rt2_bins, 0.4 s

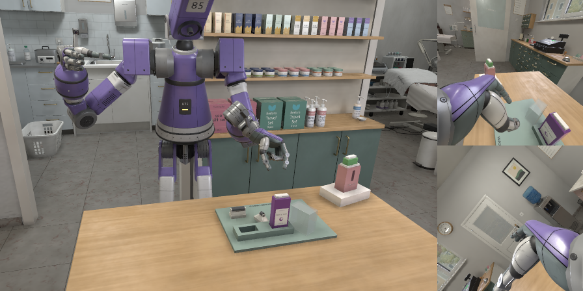R 403 -270 1333, 45 89 -4, 89 -45 3, 96, tips 15 -12 123, 21 106 124, 4 106 125, -13 107 122. L 499 288 1012, 64 7 -76, 12 -99 1, 22, tips 15 -21 124, 15 -73 125, 6 -43 74, -10 -40 66. Base. Camera 1441 -12 1438, -93 11 -35, 11 99 3

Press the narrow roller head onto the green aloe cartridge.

0 128 128 128 128 128 128 0 128 128 128 128 128 128 128 128 128 128 128 128 146 79 100 129 128 177 195 128 128 128 128 128 128 128 128 128 128 128 128 128 128 128
